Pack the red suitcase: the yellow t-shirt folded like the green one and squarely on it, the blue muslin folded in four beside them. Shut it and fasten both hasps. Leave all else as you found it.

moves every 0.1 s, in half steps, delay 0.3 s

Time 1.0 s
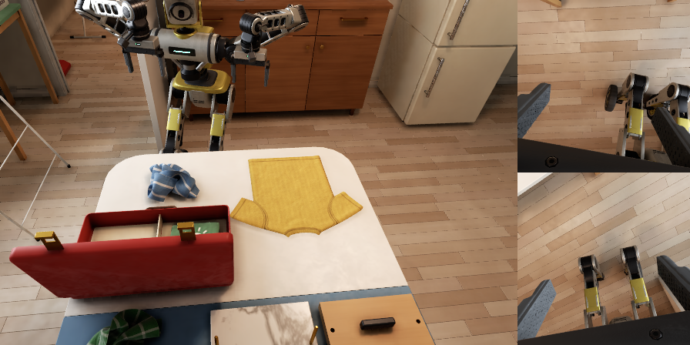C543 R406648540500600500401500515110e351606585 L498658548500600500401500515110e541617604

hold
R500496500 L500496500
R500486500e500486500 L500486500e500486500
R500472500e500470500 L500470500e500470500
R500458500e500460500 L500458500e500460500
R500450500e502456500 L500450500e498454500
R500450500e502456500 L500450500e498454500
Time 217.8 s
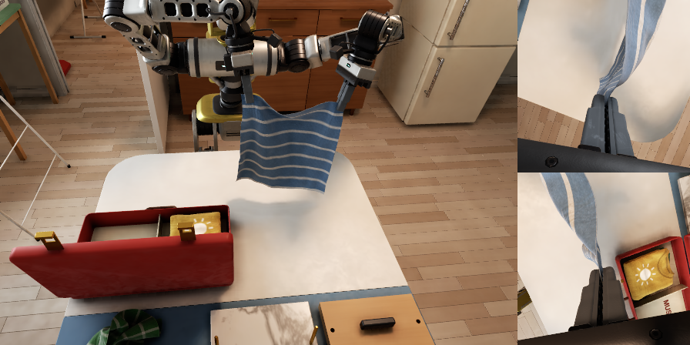C543 R500616447517597481504480402002e421572474 L562623454479596479478516596002e605595525

R498506504 L502490504502506492500
hold
L500500500
hold
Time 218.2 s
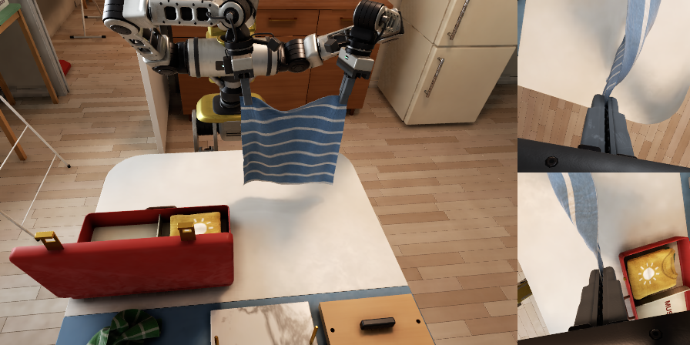C543 R499619448516597485509483402002e421573473 L563619456488598482485517597002e604592523

hold
hold
hold
hold
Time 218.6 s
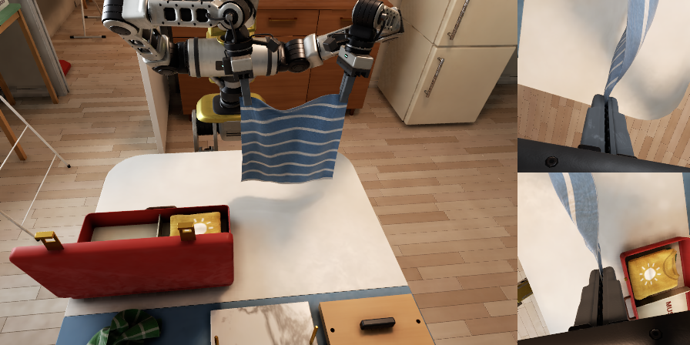C543 R499619448516597484509483402002e421573473 L563619456488598481485517598002e604592523

hold
hold
hold
hold
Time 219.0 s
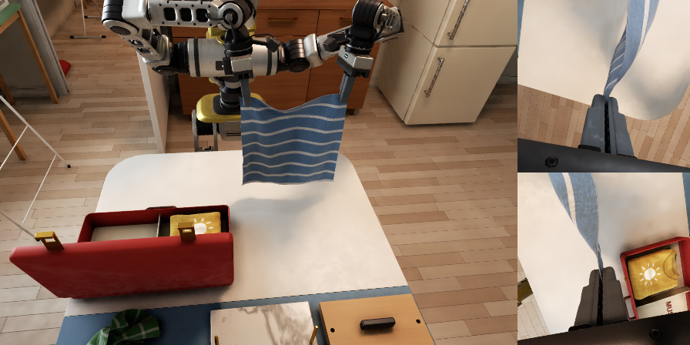C543 R499619448516597484509483402002e421573473 L563619456488598481485517598002e604592523

hold
hold
hold
hold
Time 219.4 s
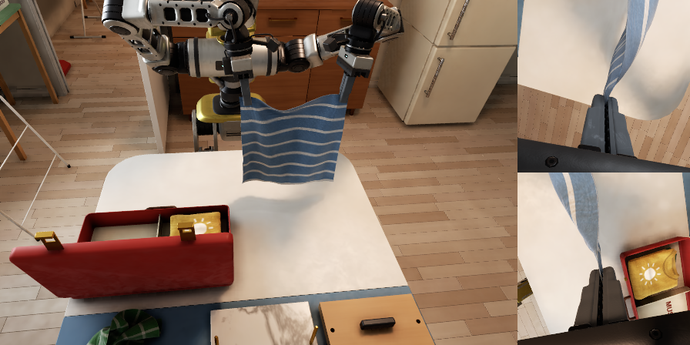C543 R499619448516597484509483402002e421573473 L563619456488598481485517598002e604592523

hold
hold
hold
hold
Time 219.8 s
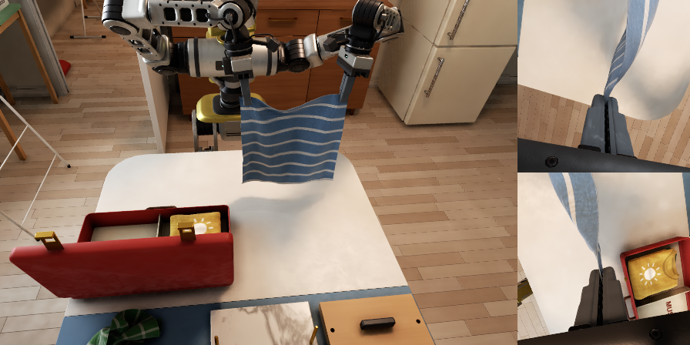C543 R499619448516597484509483402002e421573473 L563619456488598481485517598002e604592523

R498502514502498502500 L502502512502500500500
R495504528506498502500 L503504526504500500500
R495504534508500500500 L503506534506502500500
R495508532508500500500 L501508534508502500500
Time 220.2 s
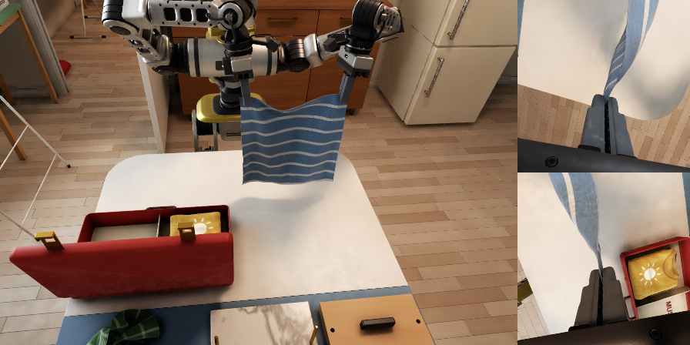C543 R499619449516598485509484402002e421573473 L563619457488598482485516598002e604592524

R495512530508498502500 L501510532508502500500
R495514532508498502500e496498504 L503514532508502500500
R495516532508498502500e494498504 L501516532510502502500
R495518530510498500500e494504498 L499518530510502502500
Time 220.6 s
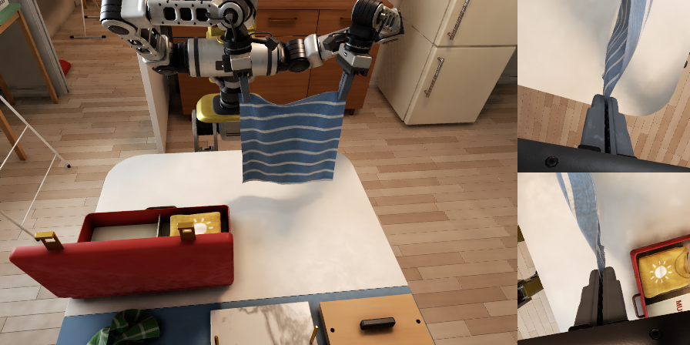C543 R498620455515598490510488401002e419573473 L563620463488598486486512598002e606595527

R497524526512498500500 L499522526510502500500
R497528524514498502500 L499528524512502500500
R497532522514498502500 L497534522516502501500e504506504
R497538518514498502500 L497540518516502503500e504508502
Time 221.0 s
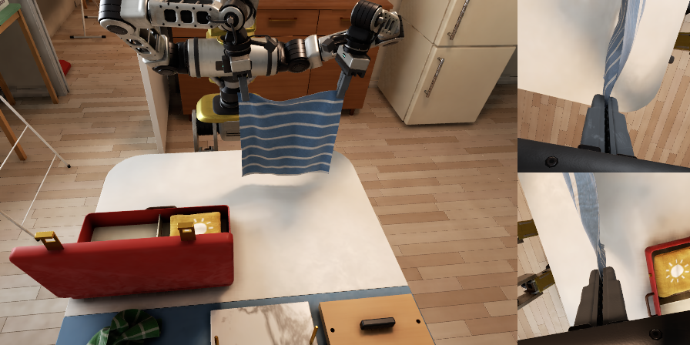C543 R497624462514599497511495401002e418574473 L563624470487599493487506599002e608598529

R500540504514498500500 L500540504514502502500e502506494
R502540488514498500500 L502538490514502502500
R503536472512498502500 L503536474512502500500
R503534464510498502500 L503534464510502500500
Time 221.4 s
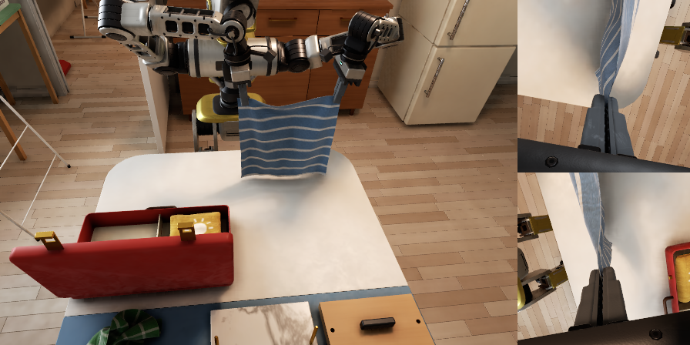C543 R497633466513599508513507401002e418578469 L563633474485599505489493599002e608600529

R503530460506500500500 L505530460506502500500
R505528458504500500500e512520486 L505528458504500500500
R505528458504500500500 L505526458504500500500
R505528458 L505526458
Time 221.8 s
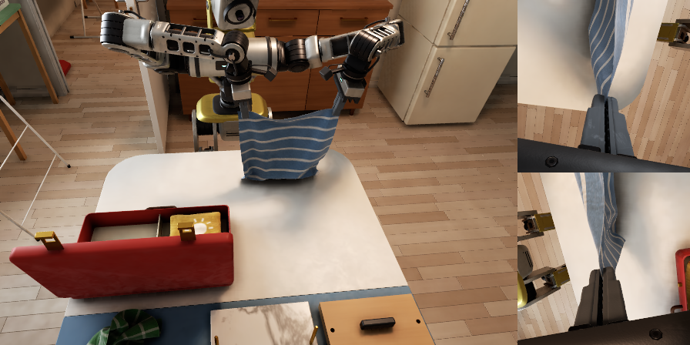C543 R497639460511598516514514402002e420584464 L564640468485598513490486599002e606599522

R505528458502500500500 L505528458
R505530460 L503532460500500500500e487494470
R505532460 L503532460
R503534462 L505532460
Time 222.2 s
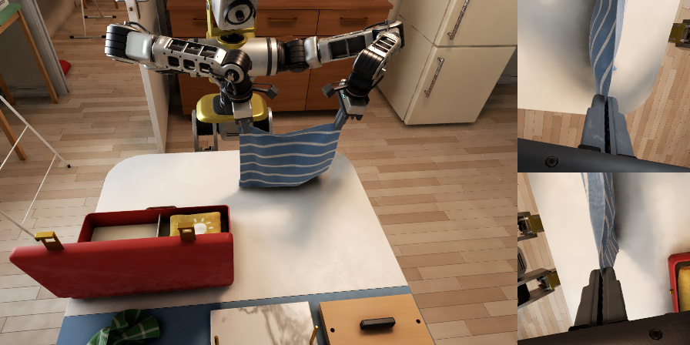C543 R499646450511598519514517402002e424589461 L565646458485598515491483598002e604599514

R503534462 L505534462
R505532462 L505534462
R505532462e518518493 L503532462
R503534462498500500500 L503532464498500500500
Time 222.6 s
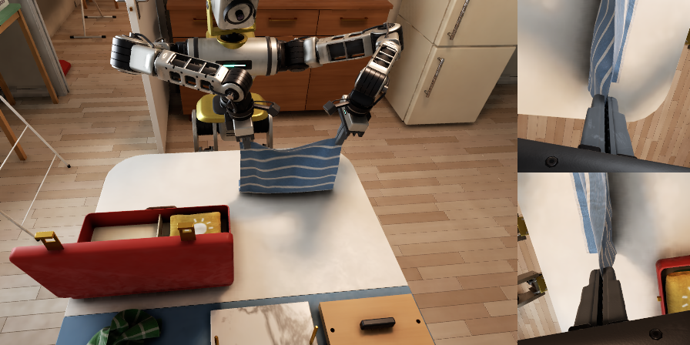C543 R499653442511598519514517402002e427595458 L566653450485598515491483598002e601599508

R505532464496500500500 L503532464496500500500
R505530464496500500500 L505530464e491520474
R505530464496500500500 L505530464496500500500
R503530464 L505530464
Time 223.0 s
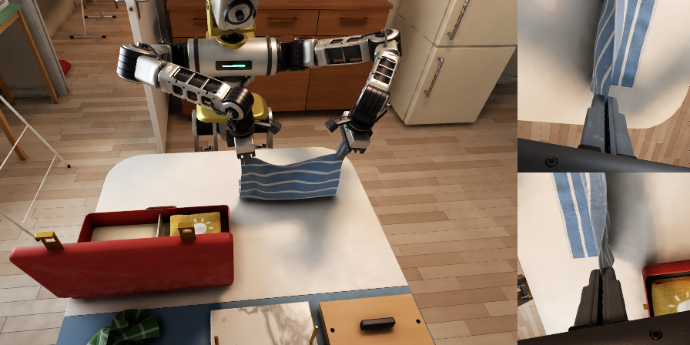C543 R500660434511598518514516402002e430599456 L567660442485598515491484598002e598601501

R503528466496500498500 L503528466496500500500
R503528468 L503528466496498500500
R503528468496502500500 L503528468496498500500
R505526468494502500500 L505526468494500498500
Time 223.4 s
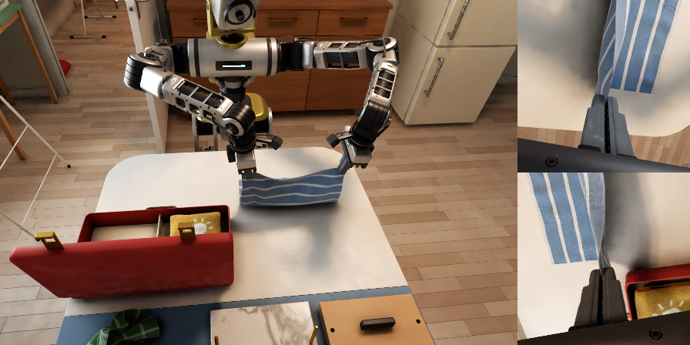C543 R502666426511598516514514402002e434605454 L568667434485598512491486599002e596605495

R505524470492500500500e516510499 L505524470492500498500
R503524472492500500500e514508500 L503524472492498500500
R503522472492502498500 L503524472492498500500
R503522472492502498500 L503522472492500500500
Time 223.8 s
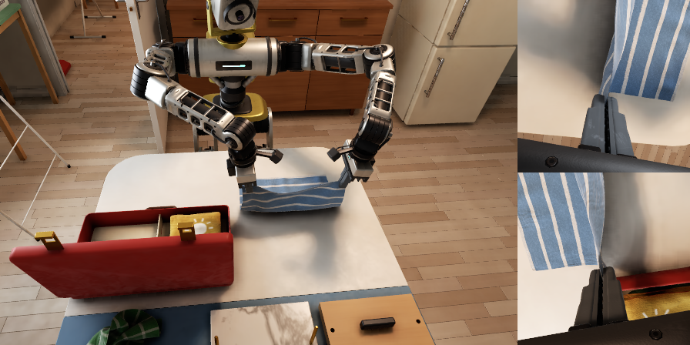C543 R502672419512599512513510401002e437609453 L569672427486599509490490599002e593608491

R503520474492502500500 L503518474492500500500
R503520476494500500500 L503520478494498498500
R503518478494500500500 L503518478494498498500
R503514480494502500500 L503516480494500500500
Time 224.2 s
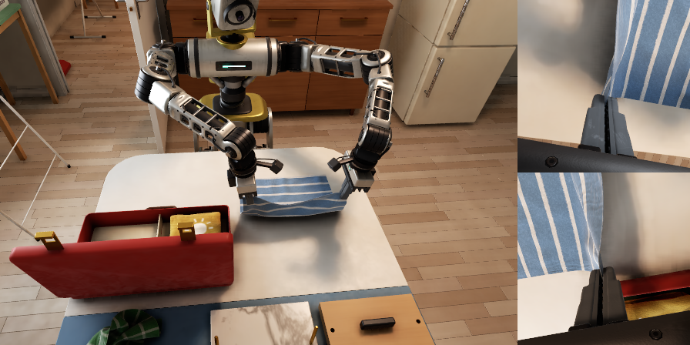C543 R503677413513599506513504401002e440612453 L569677421486599503489496599002e592611489

R502508488 L502508488
R500504496498500500500
hold
L500500500
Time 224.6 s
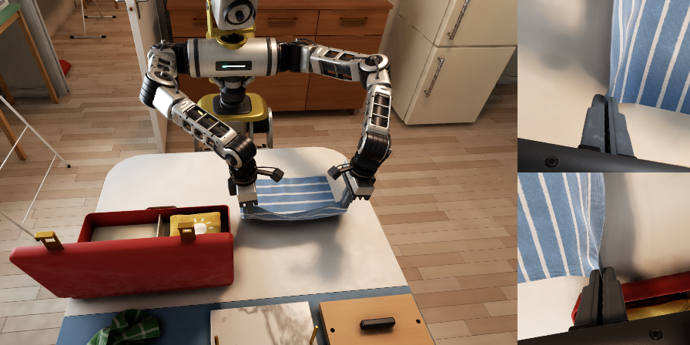C543 R504681408513599502512500401002e442614453 L570681416486599498488500599002e591613487

hold
hold
hold
R500498502 L500500502
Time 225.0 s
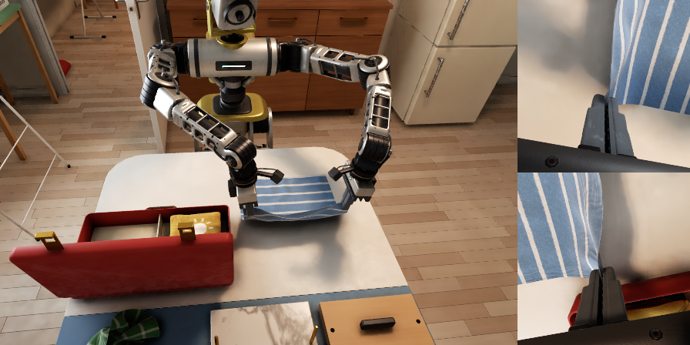C543 R504681409513599501512500401002e441614453 L570681416486599498488500599002e591613487

R500496510498500498500 L498496512496500500500e510484512
R497492520494500498500 L497492522494498498500e521482527
R495490528492502498500 L497490528492498498500e527488533
R497490530492502498500 L497492528492500500500e527490535
R497492532492502500500 L497492532492500500500
R497494534492502500500 L495494534490498500500
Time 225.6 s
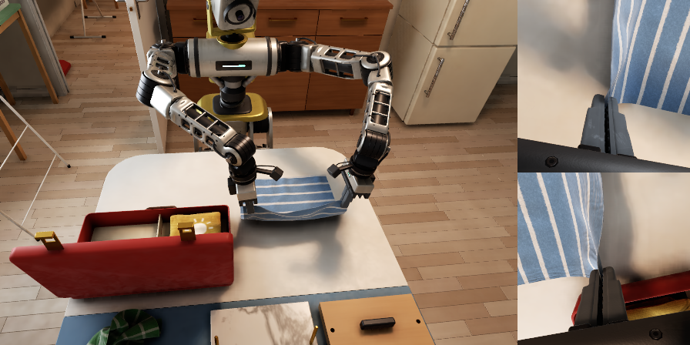C543 R503680412514599498512496401002e436610453 L569680419487599495487503599002e594610491

R495498536490502498500 L495498538490498500500
R495500540488502498500e482464511 L497500540488498500500
R495500542488502500500 L497502542488498498500
R495500544488500500500 L495502544488500498500e528516549
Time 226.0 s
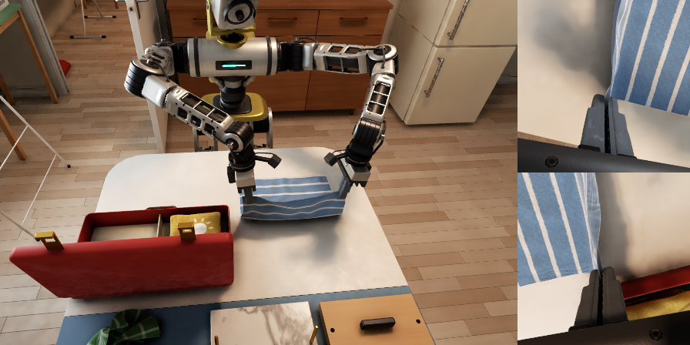C543 R502679419515598492510490401002e431604454 L568679426488598488487510599002e601609500

R495504544486500498500 L495502544486500500500
R495506544486502498500 L494504546486498500500
R494508546486502500500 L494508546486498498500
R494510546488502500500 L494512546488498498500
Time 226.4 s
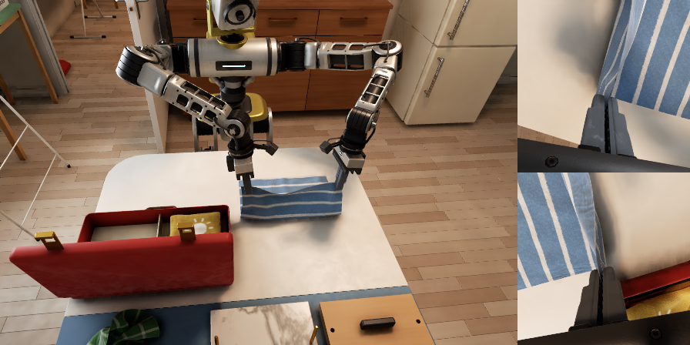C543 R501679428516597482509480402002e428596457 L567679436489597478486520597002e607612512

R494514546488502498500e517470517 L494516546488498500500
R497518544486502498500 L495518544486498500500
R495520542484502499500 L495520542484498497500
R495522540484504499500 L497522540484498497500
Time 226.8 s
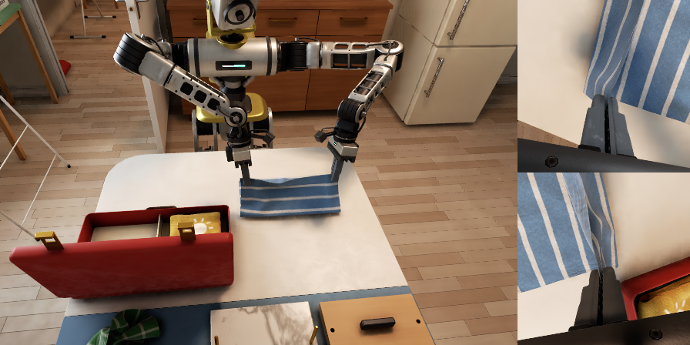C543 R500681438517594472507470405002e430590460 L566681446491594468485530594002e611617524

R495524536484504497500 L497524538484498497500
R497524534484502497500 L495526536486498500500
R497526532486502498500 L495526532486498500500
R497526530486502498500 L497526530486498498500
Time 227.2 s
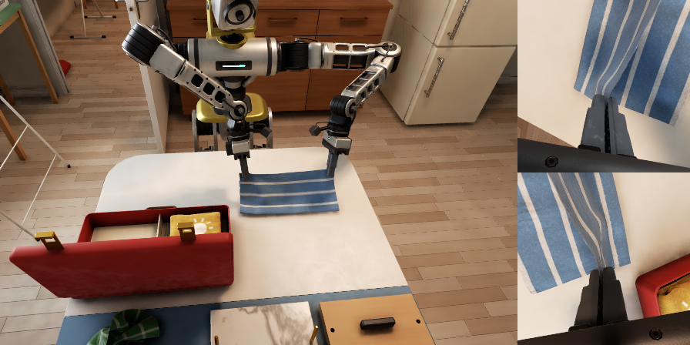C543 R499685447518590461505459409002e437588462 L565686455493590457484541590002e613623535

R497526526486502500500 L497524526486498498500
R497524524486502500500 L497524524486498498500
R497522522488502498500 L497524522488498500500e499506526
R497522520490502498500 L499522516490498500500e499500518
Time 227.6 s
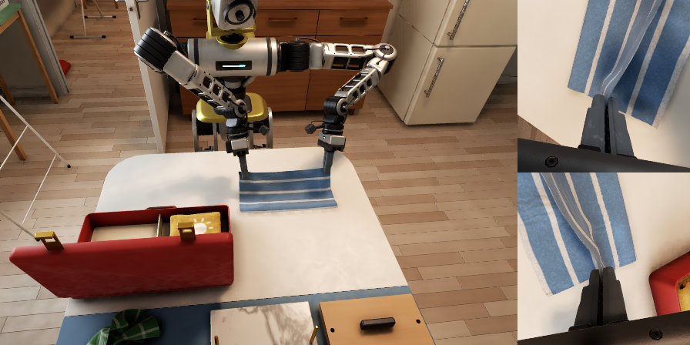C543 R498691454519585451503449414002e444592461 L564691462494585448483551584002e613628545

R497522516490502500500 L500514510494500500500e502500508
R498520514490502500500e524532497 L500506504e498498504
R500512508e510524494 L500502500498500500500
hold
